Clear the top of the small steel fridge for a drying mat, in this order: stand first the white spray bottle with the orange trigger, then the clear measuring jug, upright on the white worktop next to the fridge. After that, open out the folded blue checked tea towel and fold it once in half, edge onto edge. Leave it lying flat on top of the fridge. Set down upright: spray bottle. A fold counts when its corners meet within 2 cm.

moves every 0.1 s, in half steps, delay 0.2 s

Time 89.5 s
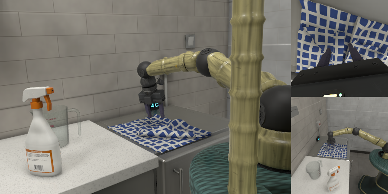C512 R512587541517597517586494450055e557521476

R525508524505532507500
R518506518504522505500
R512504513503514503500
R506502504
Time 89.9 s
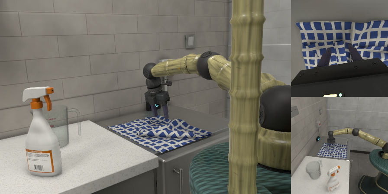C512 R518589547517597517573499432055e558523477

R502500499500502500500
hold
hold
R500504500499500498497
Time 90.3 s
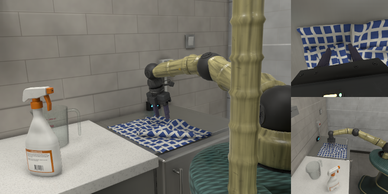C512 R518590547517597517571500429055e558524477

R499510498497500497487
R498518496493500494500
R498522494492500490500
R498526494494500491500
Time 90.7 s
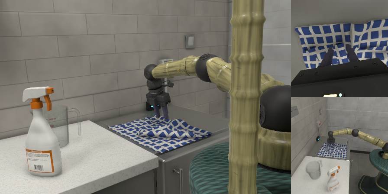C512 R518592547519597514571496429042e555526477

R498526496496500495500
R502520499
R500516500500500500491
R497508503
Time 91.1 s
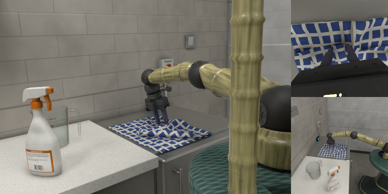C512 R518597546523597511570491429042e549531476

R495502504501500502490
R495500504501500502493
R496500506502500499490
R494500507502500499500
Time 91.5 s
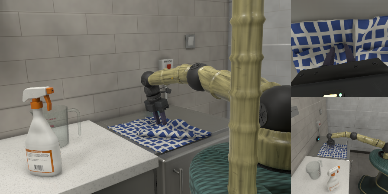C512 R517598547522597511570492429026e548533476

R493502505501500502490
R495502504
R495500504501500502497
R493500505503500501500
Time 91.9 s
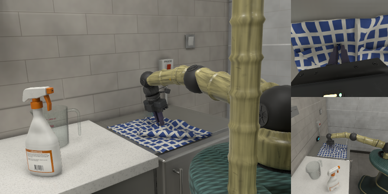C512 R516599548522597512570493429011e545534475

R495498504503500503495
R497498503503500503500
R497500503503500503500
R497502503
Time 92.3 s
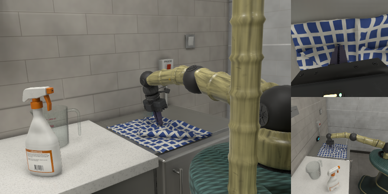C512 R515598549520597514570495429003e545534475

hold
hold
hold
R498494501501496502500
R494484500503494501500
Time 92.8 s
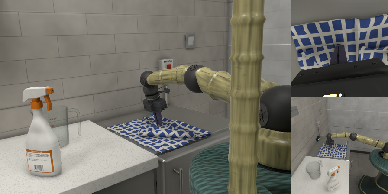C512 R515598549520597515570497429003e546534476

R492470501503490501500
R487462501504488500500
R490466502505490502500
R494476500503492501500
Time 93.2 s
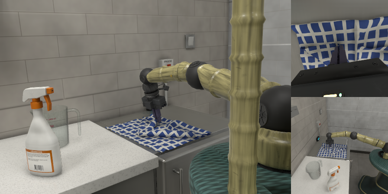C512 R513593550518597518575499434003e548529476

hold
R497496499
hold
hold
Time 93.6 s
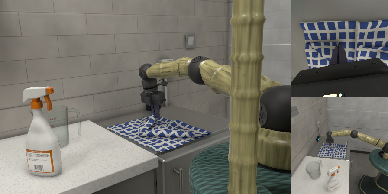C512 R512589550517597520578500437003e549527476

hold
R496494500500494500500
R490488502502490499500
R480476504502482499500
R471466503504474498500
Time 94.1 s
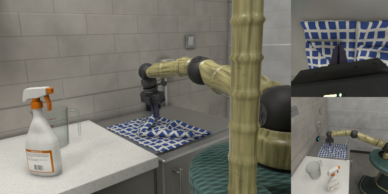C512 R511588550516596521580500440003e549526476

R463460504504468498500
R459462506506464498500
R457472507507464497500
R457480507508466499500
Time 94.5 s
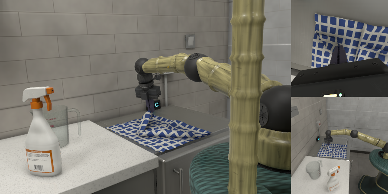C512 R503581551512596527592500460003e545523474

R457486507508466499500
R455488507510464498500
R457490507510464498500
R457492507511466500500
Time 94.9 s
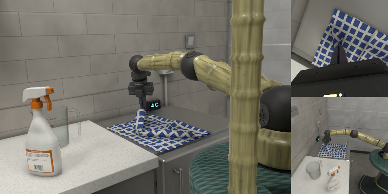C512 R494577553505593535599500485003e542522473

R455498505511466500500
R454506504512464502500
R456512503512466502500
R458516504510466503500
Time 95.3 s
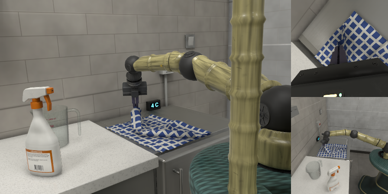C512 R484577554495590543599500512003e542522473

R456520503510466504500
R455524501512466504500
R460528501512466504500
R464534502510468504500
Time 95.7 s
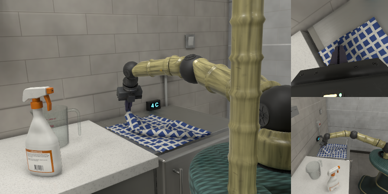C512 R474582554481586547593500537003e542526474

R468542502509472505500
R474542500506478504500
R482534499505484502500
R488522498503488503500
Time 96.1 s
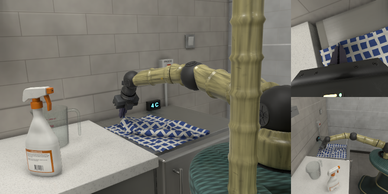C512 R467590555469582547583500556003e543533474

R496510500
hold
hold
hold
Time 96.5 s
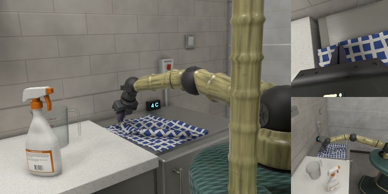C512 R465593555465581546580500560003e543535475

hold
R494500496500498500513
R487500490498498501536
R481500486499498503500
R481500486499498503524
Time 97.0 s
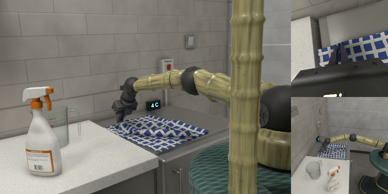C512 R464593554464582546580501561031e542535475

R484500487497498503500
R487500490
R493500494
hold
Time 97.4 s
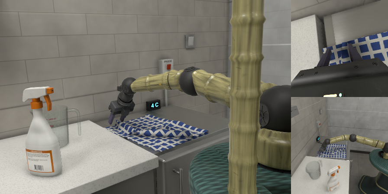C512 R460594551462581544579503561055e541536474

hold
hold
R507498506
R513498512502500499496
R521498520503500497500
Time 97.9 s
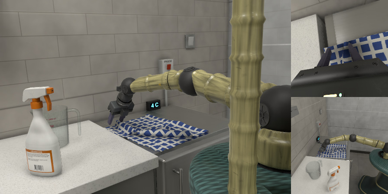C512 R461594551462581544579503561055e541536474

R522498523
R519504520501500497500
R515512516501500497497
R510518509502500499500
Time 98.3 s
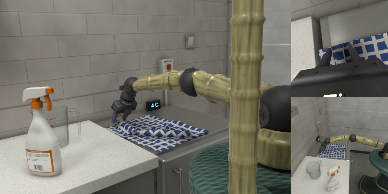C512 R465594556464582545579501562051e541537474

R507520506
R507518506
R505514502
R503506501
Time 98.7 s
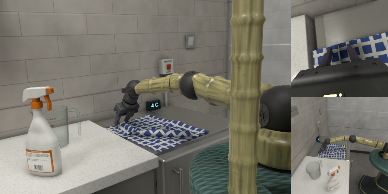C512 R467598557464581546579500562048e541540474

R503504501500500500497
hold
hold
hold
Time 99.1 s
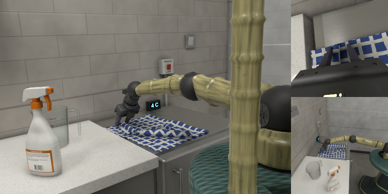C512 R467598558464581546579500562045e542540474

hold
R500504500499500498513
hold
hold
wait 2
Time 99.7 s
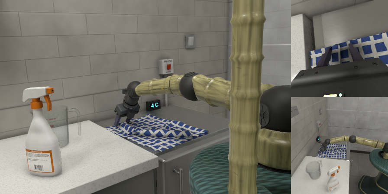C512 R467598558464581546579500562058e541540474

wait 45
R499504498500500500510
hold
hold
hold
R500504500499500498510
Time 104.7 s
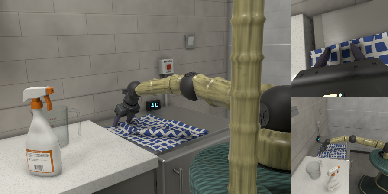C512 R467598558464581546579500562067e542540474

hold
R499504498
hold
R499504498500500500511
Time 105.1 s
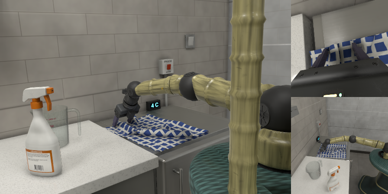C512 R467598558464581546579500562077e541540474

hold
hold
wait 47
R500504500498500501510
hold
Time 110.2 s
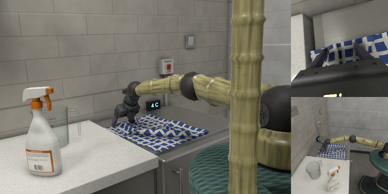C512 R467598558464581546579500562088e542540474

R500504500499500498500
hold
R499504498500500500510
hold
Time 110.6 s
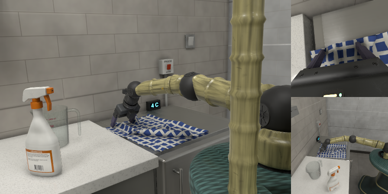C512 R467598558464581546579500562098e541540474

hold
hold
hold
hold
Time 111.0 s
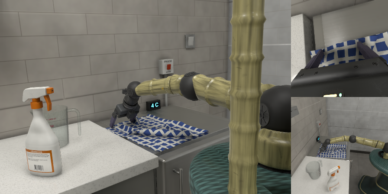C512 R467598558464581546579500562108e542540474

R508504503497502499500
R517504506497506499500
R523504510500510500500
R529504512500510500500
R527504513500510500500
R521502509500508500500
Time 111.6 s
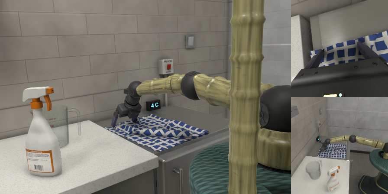C512 R471598559466581548582500557108e544539475

R515494505
R510486504500502500495
R513472506
R522466511503500501479
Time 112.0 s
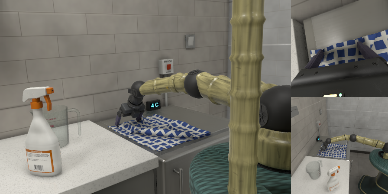C512 R475598561469581549584500554108e547538476

R538474524503500503500
R553486535504500505484
R556496538506502504500
R550500534505502502497
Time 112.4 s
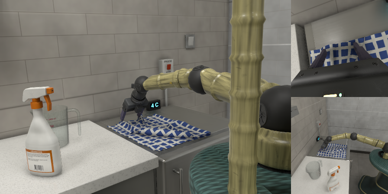C512 R481592565468580551584500554076e553535477

R538508525503500503500
R527514519503500501500
R519522514503500501500
R510524509503500501500
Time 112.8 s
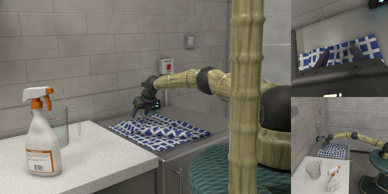C512 R491593571466577554585500553066e558538479

R507524508
R507516506503500501508
R500508500
R497504497500500500508
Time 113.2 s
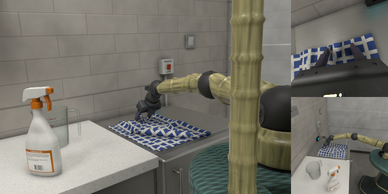C512 R493598574466576555585500553068e559541479

R491504495
R491504493497500499509
R489504494
R491504493500500500509
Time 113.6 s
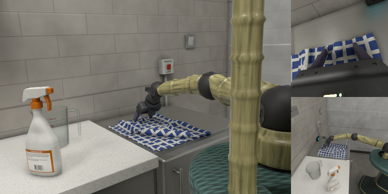C512 R492598573465576555585500553091e558541479

R491504493
R491504495498500501508
R489504494
R491504493
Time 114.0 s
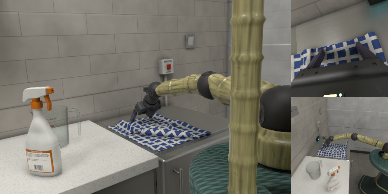C512 R491598572465576556585500553108e557541478

hold
hold
hold
R499492498
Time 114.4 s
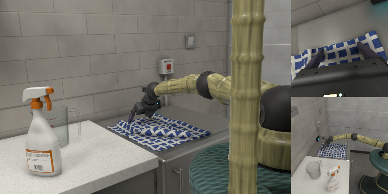C512 R489598571466576555585500553108e557540478

R497480497498498501496
R490466491497498499500
R481460484497498499484
R460474471497496497500
R445492460496496495485
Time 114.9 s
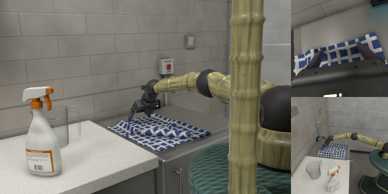C512 R488593570465577554584500554094e557536478

R437498452494496496500
R440500453495498498491
R450506462495498498500
R466516475497498497500
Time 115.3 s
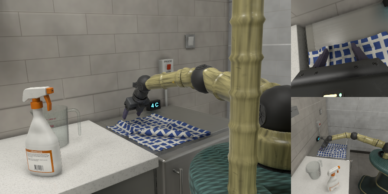C512 R476591561466579550583500556064e550534477

R484524487
R496528495497500499496
R500526500
R500522500500498500508
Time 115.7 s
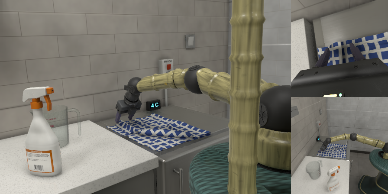C512 R470594557467581548582500557064e546535476

R499510498
R498504496500500500508
R494504496
R491504495500500500508
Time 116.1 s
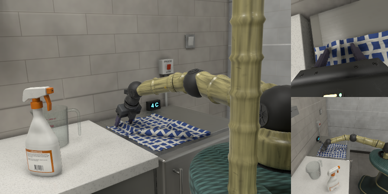C512 R469598556466581548582500558075e545538476

R491504493
R493504492499500498508
R491504493
R491504495498500501509
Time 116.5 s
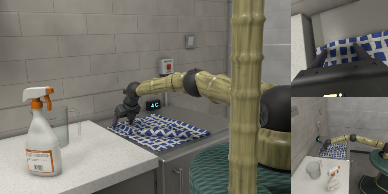C512 R468598555466581548582500558091e544537475

R491504493
R491504493500500500507
R490504491
R491504493
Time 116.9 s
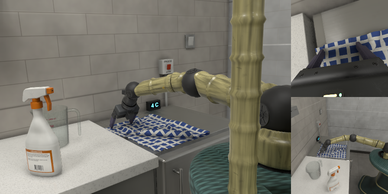C512 R466598554466581548582500557107e543537475

hold
hold
hold
R505504502498502501500
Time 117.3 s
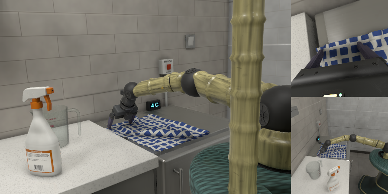C512 R465598553467581548582500557107e543537475

R513504506498504501500
R520504511499506498500
R522504513499508498500
R522504511500508500500
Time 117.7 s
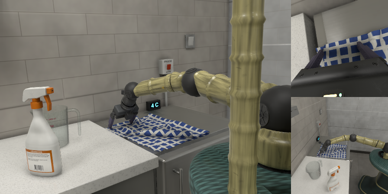C512 R467598555468581549583500555107e544537475

R519502510500506500500
R514492507
R509482507500502500494
R519472514501500502500
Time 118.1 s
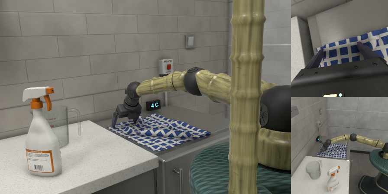C512 R471598556470581550586500552107e546536476

R534472525503498503486
R549480536505498502500
R558490541505498502492
R554500538503500503500
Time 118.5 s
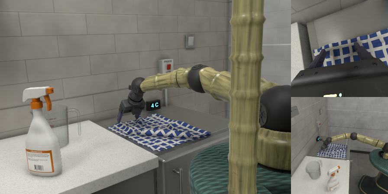C512 R478593562468580552585500552090e551534477

R546508533503500503500
R531518524503498503500
R521524515503500503500
R513522510
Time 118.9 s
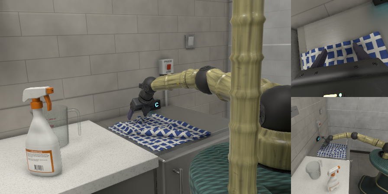C512 R488595569466578553585500553082e557537478

R509520505501500502507
R501512502
R497504499500500500507
R494504496
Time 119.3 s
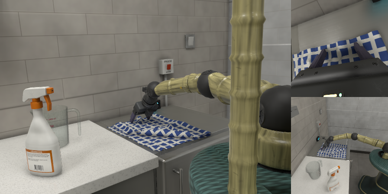C512 R490598570465576554585501553089e558540479

R491504495500500500507
R491504493
R491504493498500501506
R491504493
